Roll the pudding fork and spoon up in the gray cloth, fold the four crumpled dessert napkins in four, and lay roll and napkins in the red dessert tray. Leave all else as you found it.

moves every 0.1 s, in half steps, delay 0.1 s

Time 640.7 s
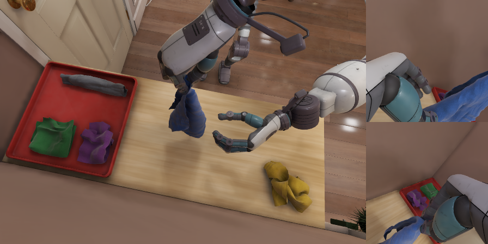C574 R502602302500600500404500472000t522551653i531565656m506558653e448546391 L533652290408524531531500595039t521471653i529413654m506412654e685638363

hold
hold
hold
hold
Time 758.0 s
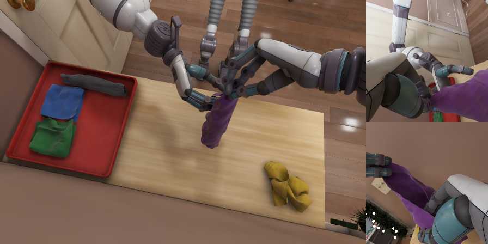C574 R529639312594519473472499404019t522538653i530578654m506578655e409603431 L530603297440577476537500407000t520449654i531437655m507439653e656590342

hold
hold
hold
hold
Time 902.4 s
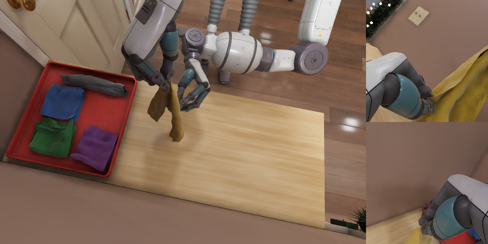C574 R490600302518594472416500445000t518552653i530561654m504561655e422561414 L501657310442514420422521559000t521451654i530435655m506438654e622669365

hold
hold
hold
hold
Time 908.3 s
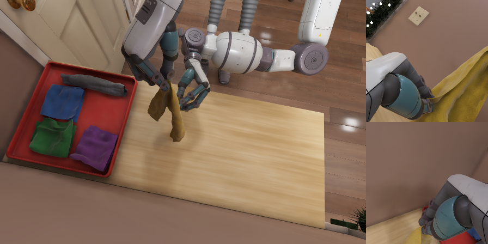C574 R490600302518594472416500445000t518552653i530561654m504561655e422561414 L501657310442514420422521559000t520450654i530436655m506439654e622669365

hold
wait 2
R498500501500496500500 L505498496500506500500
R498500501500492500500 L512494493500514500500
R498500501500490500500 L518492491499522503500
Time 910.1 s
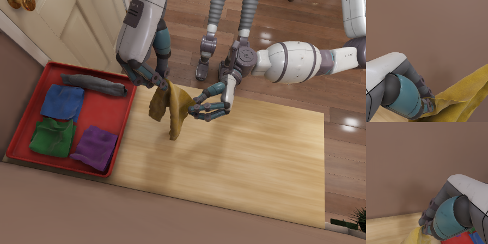C574 R488601302526594477433500425000t518552653i530561654m504561655e417566421 L512651304405510469471517594000t520449653i530436655m506439654e666650360

R496500501500488500500 L516490486500534500500
R496502501500488500500 L516492486500534500500
R496502499500488500500 L516490486500536500500
R497502499500488500500 L513490484499538498500
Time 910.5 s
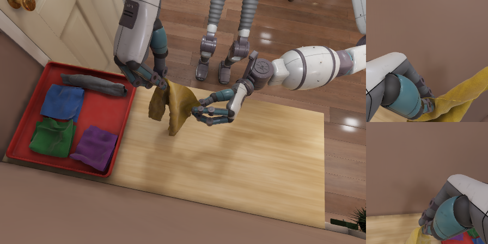C574 R488601302527594480440500420000t518552653i530561654m504561655e415568423 L515649303401510491493517598000t520449653i530436655m506438654e675645361

R497502499500488500500 L513492484501538497500
R497502499500488500500e496500508 L513492484501538497500
R496504499501488502500 L513492484502538499500
R496502499501488502500 L512492485502536499500
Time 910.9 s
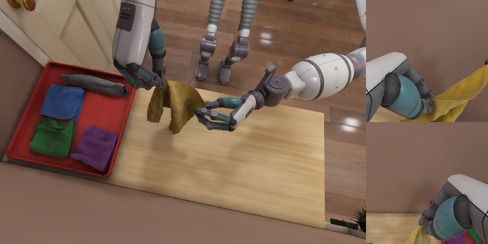C574 R487601302529594482447500415000t518552653i530561654m504561655e414569425 L518647301402511517518517597000t520449653i530436655m506438654e678645363

R496506499501488502500 L512492485503534497500
R497504499500488500500 L508490486501530497500
R496504501500488500500 L509490488501528497500
R496504501501490502500 L507492491503524497500
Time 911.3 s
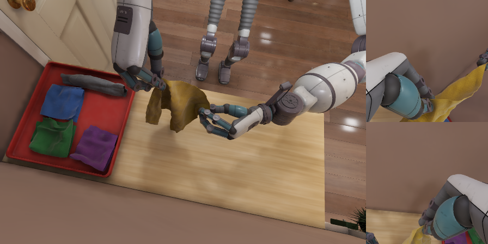C574 R487602302529595485454500411000t518552653i530561654m504561655e414569426 L520645299409513539541515590000t520448653i530436655m506438654e674650364

R496502499501490502500 L509486490503520497500
R497504499501490502500 L510490492503514497500
R497504499500490500500 L510488492502510495500
R498504501500490500500 L509486495502504493500
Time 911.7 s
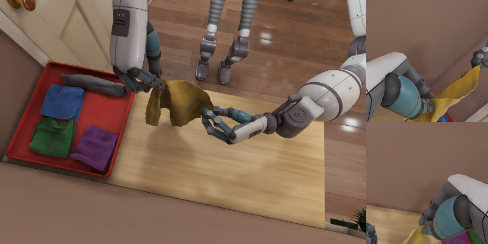C574 R486603302529595487460500408000t518552653i530561654m504561655e413570426 L522643298416513552554512583000t520448653i530436655m506438654e671648361

R496504501501492502500 L509486497498502490500
R496506501501492502500 L509484497495500487500
R496508499501492502500 L509482495494500483500
R496508499501492502500 L507480495491500480500
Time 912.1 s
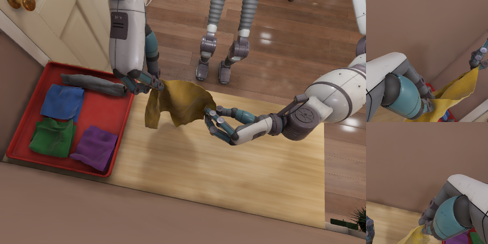C574 R485604302528595489466500406000t518553653i530561654m504561655e413571427 L524641297418519554556509582000t520448653i530436655m506438654e673641359

R496508499501492504500 L506480498487500477500
R496508499501492504500 L508480497487500475500
R496510501501492504500 L508478497486500473500
R496510501501494502500 L508478497485502471500
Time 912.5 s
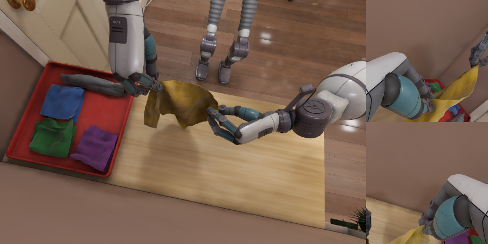C574 R484606302527596492472500404000t517553653i530561654m504561655e412572427 L526637296422537551557506582000t520448653i530436655m506438654e677622353

R494510500501494502500 L506476498485502469500e506396481
R494510500501494502500e499496504 L505478496485500471500e500396483
R494510500501494504500 L505478496485500471500
R496508501499494504500 L506480498488500473500
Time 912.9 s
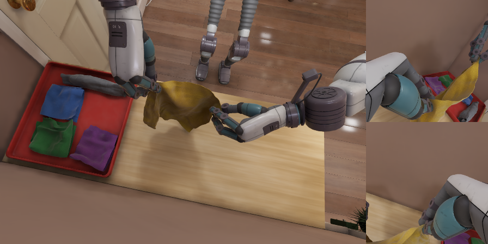C574 R483608302526596494476500403000t517553653i530561654m504561655e412572428 L527633295431555547558503581000t520448653i530436655m506438654e677603350

R496510501501492504500 L504480499488500474500
R496512499501492502500 L504480499489498476500
R496510499501494502500 L503480497490496478500
R496512499499494503500 L504478499490494478500
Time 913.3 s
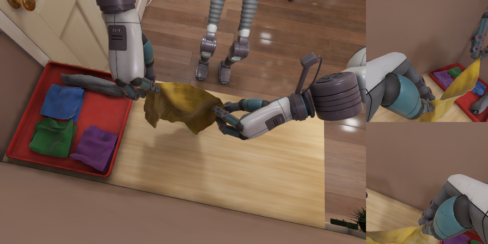C574 R482609303524597495480500402000t517553653i530561654m504561655e412573428 L528630295441568543558500581000t520448653i530436655m506438654e676592349

R496510501499494503500 L504478501489490476500
R496512501501494504500e499502503 L504478501489488476500e485408506
R496512501501494504500 L504478501487486477500
R496512499501494504500 L504480501487486475500
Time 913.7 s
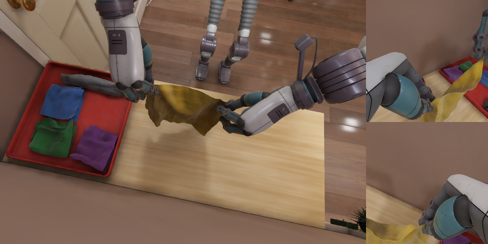C574 R481612303522597496484500401000t517553653i530561654m504561655e412574428 L530626294449579534553497585000t520448653i530436655m506438654e674576349

R494512500499494503500 L504476499487484475500
R496514499499494503500 L502480499487484477500
R494514500501494502500 L503480501487484477500
R497510499501494502500 L504482501488484479500
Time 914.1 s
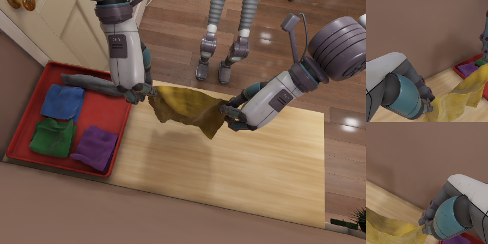C574 R480615303520598497489500401000t517553653i530561654m504561655e412575428 L531622294461590521541497591000t520448653i530436655m506439654e668557352

R497510499501494502500 L502482499488484479500
R497510499499496503500 L502486499489486481500e467444510
R496510499499496503500 L500486500492488484500
R496508501501498502500 L501490502493490488500
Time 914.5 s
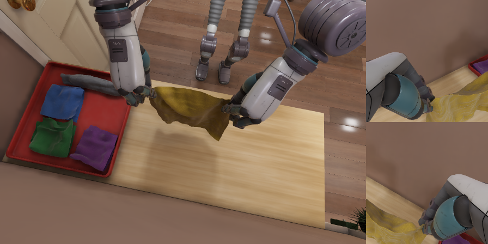C574 R480617303519598498492500400000t517553653i530561654m504561655e411575428 L532619293470595511533499595000t520448653i530436655m506439654e663549353

R498508501501498502500 L501494502496494489500
L502496499497496492500
L501498497499498496500
hold
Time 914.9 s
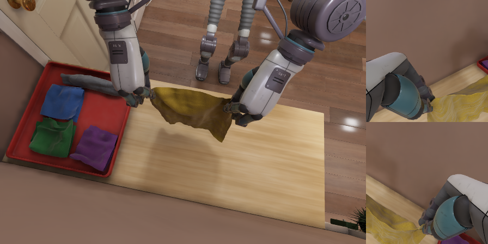C574 R479618303518598498493500400000t517553653i530561654m504561655e411576428 L532618293476597507528500596000t520448653i530436655m506439654e659544354

hold
hold
hold
hold
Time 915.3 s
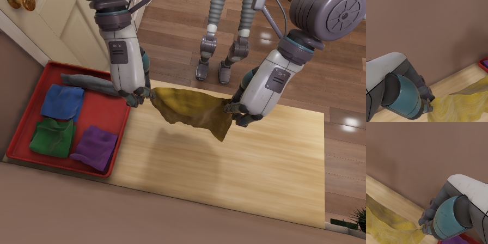C574 R479618303518598498493500400000t517553653i530561654m504561655e411576428 L532618293477597506527500596000t520448653i530436655m506439654e659543354

hold
hold
R502500510 L502502510
R502502523501500497500 L506504521
R504502535 L508506533
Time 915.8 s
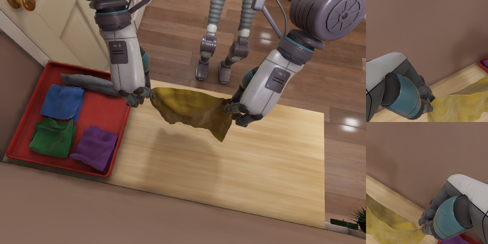C574 R479618303518598498493500400000t517553653i530561654m504561655e411576429 L532618294477597506527500596000t520448653i530436655m506439654e659543354

R504504541501500496500 L509504537499500498500e514490510
R506504547 L511508543e515488512
R505504549501500496500 L513510546e515488512
R507504553 L513510548501500497500e517490511
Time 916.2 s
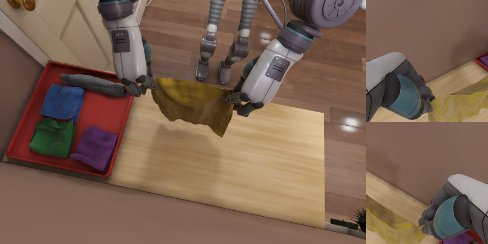C574 R480619311520598498493500400000t517553653i530561654m504561655e409578435 L534619301477597506528501596000t520448653i530436655m506439654e662542356

R507504555501498496500 L512508551e517490511
R508506557501498496500 L513510553
R507506555500500494500 L513512553499500498500e522512503
R507506555 L512510551e525524497
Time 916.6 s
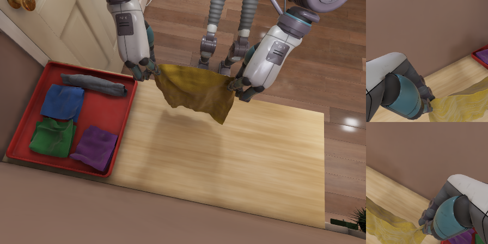C574 R482620322523597498493500400000t517553653i530561654m504561655e406580444 L537621311478597506528500596000t520448653i530436655m506439654e666540358

R508506550501500496500 L513512548501502497500e520524497
R506504547 L513508542e516508503
R505506543502500495500 L510508539
R505504537 L508506533501500497500
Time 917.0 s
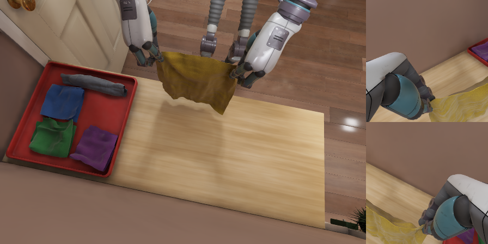C574 R483621332525597498492499400000t517553653i530561654m504561655e403583453 L539623321479598506528500596000t520449653i530436655m506438654e670544358

R502504529 L506506528
R504502516499498498500 L504504516
hold
hold
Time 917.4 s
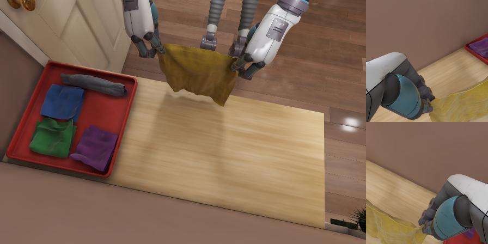C574 R484621338527596498493500400000t517553653i530561654m504561655e402584458 L540624327480598506528500596000t520448653i530437655m506438654e671544359

R499500498 L499500498
hold
hold
hold
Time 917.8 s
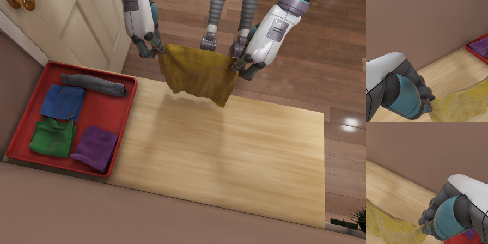C574 R484622338527596498493500400000t517553653i530561654m504561655e402584458 L541624327480598506528500596000t520448653i530437655m506438654e671544359

R498500501
hold
hold
hold
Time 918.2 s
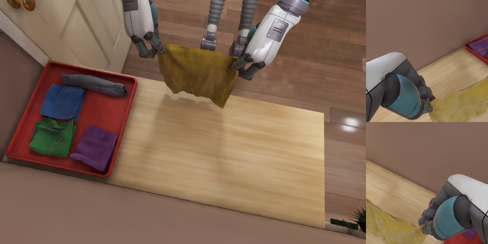C574 R484622338527596498493500400000t517553653i530561654m504561655e402584458 L541624327480598506528500596000t520448653i530437655m506438654e671544359

hold
hold
hold
hold
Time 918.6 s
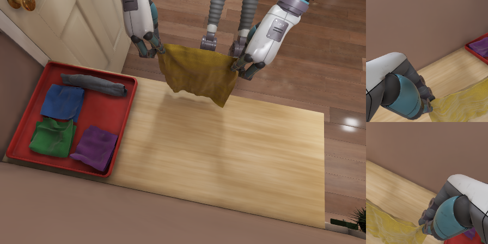C574 R484622338527596498493500400000t517553653i530561654m504561655e402584458 L541624327480598506528500596000t520448653i530437655m506438654e671544359

hold
hold
hold
hold
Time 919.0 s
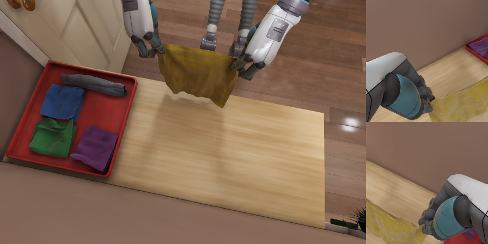C574 R484622338527596498493500400000t517553653i530561654m504561655e402584458 L541624327480598506528500596000t520448653i530437655m506438654e671544359

hold
hold
hold
hold
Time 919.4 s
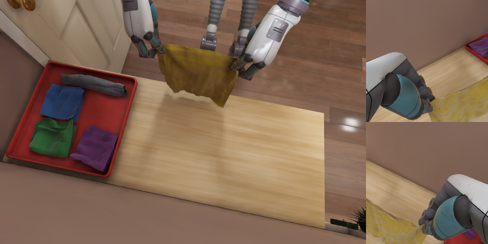C574 R484622338527596498493500400000t517553653i530561654m504561655e402584458 L541624327480598506528500596000t520449653i530437655m506438654e671544359

hold
hold
R500506500 L500506500
R500512500 L500512500
R500518500 L500518500
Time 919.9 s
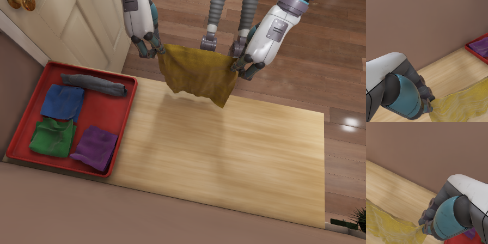C574 R484622338527596498493500400000t517553653i530561654m504561655e402585458 L541625327480598506528500596000t520449653i530437655m506438654e671544359

R502520499 L499520498498500501500
R501522497 L499522498e496508495
R501524497 L499524498e494506496
R499524492502502499500 L498522494
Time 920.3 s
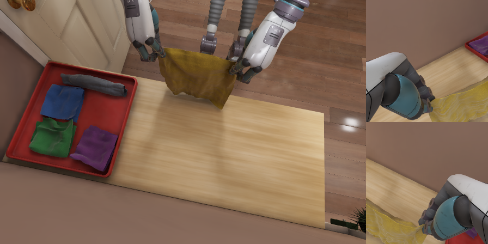C574 R484626338527596498493500400000t517553653i530561654m504561655e402586458 L540629326480598506528500596000t520449653i530437655m506438654e671546358

R497526486 L498524488502498499500
R495526476503500501500e503496480 L495524476
R493528470e506492475 L495528470504500499500
R493526464504500499500 L494526466504500499500
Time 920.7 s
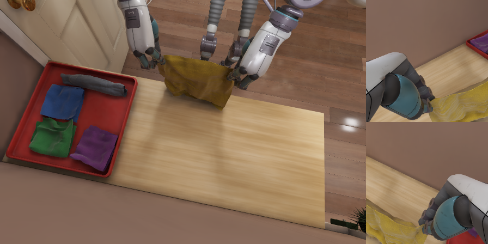C574 R483632335527596500493502400000t517553653i530561654m504561655e403586456 L540634323480598506528499596000t520449653i530437655m506438654e669548356

R493528464504500499500 L492526467504500499500
R491528465504500501500 L492524467504500499500
R492526467 L493526469
R492524467504500499500 L493524469504500501500e486512490
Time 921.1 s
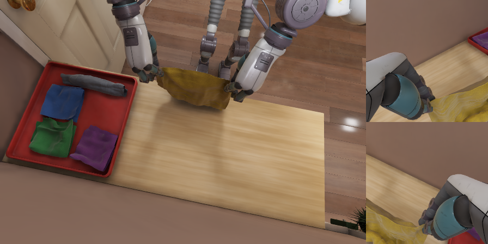C574 R482637328527596503493505400000t517553653i530561654m504561655e404585450 L538639317482598510528496596000t520449653i530437655m506438654e666552353

R494526466504500499500 L492526467
R493528464 L491524465502500499500
R493526462503500501500 L493526464504500499500
R492524460504500501500 L493524464504500499500
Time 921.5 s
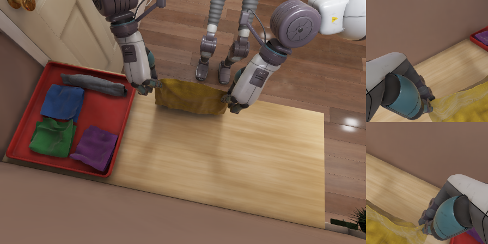C574 R481642321528596505493507401000t517553653i530561654m504561655e405586443 L537645310482598512528494596000t520449653i530437655m506438654e663555351

R493526462e510496464 L493524464504498499500e483514489
R493526462504500499500 L493524464504498499500e479514489
R491524463 L491524465504500499500e481514490
R491526463504500501500 L491526465e479518489
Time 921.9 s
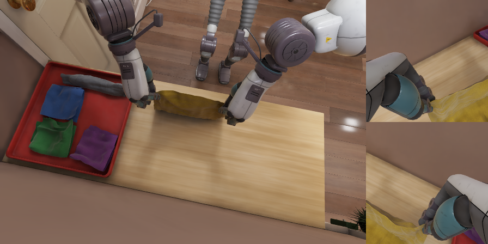C574 R479647313528596508493511401000t517553653i530561654m504561655e407585436 L536649303483597515527490596000t520449653i530437655m506438654e659559349

R493526462504500501500 L491524463504500499500e479518489
R494524462504500501500 L493522462504500501500e481516490
R493526464504500501500 L493524464504500501500e481518490
R493524464504500501500 L494524466504500499500e481522490
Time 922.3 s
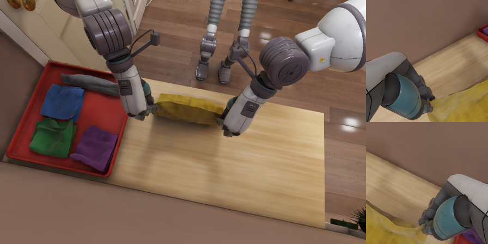C574 R477653306528595511493514401000t517553653i530561654m504561655e410586429 L534655295483597518528487595000t520449653i530437655m506438654e655562346

R493524462504500501500 L492522467504500499500e479524489
R491526463504500501500 L491524463506500498500e474524488
R492526460506500500500 L490524461506498498500
R492532460506502500500 L492528460506498498500
